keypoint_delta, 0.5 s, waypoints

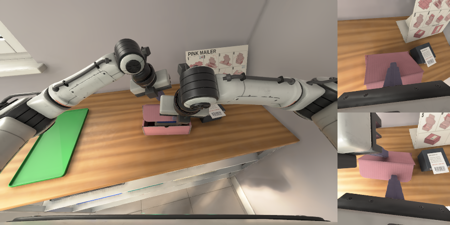R 27 348 288, -10 88 47, 99 10 1, 0. L -20 340 377, 28 88 38, 95 -31 1, 0. Base. Head 0 48. Camera 1356, 0 74 67, 100 0 0

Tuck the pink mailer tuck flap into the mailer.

R501530505499500500499500501 L500505496500501501500501501 B500500500 E500500
